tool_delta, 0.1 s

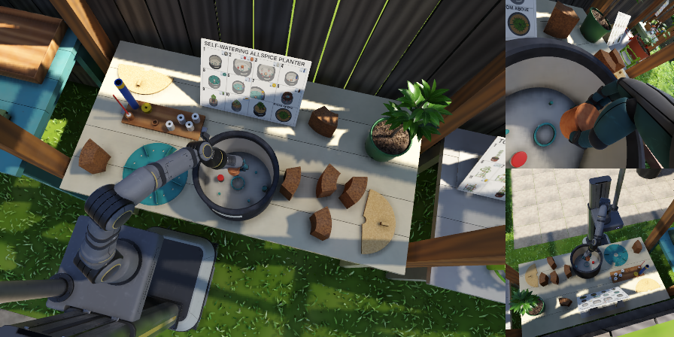R -68 1184 354, -7 100 0, 100 7 -2, 38, tips 13 13 104, 18 64 105, 4 65 105. Base. Camera 1395, 0 96 28, 100 0 0

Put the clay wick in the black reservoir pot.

R491513568500500505486t501517497i499489498m500494499
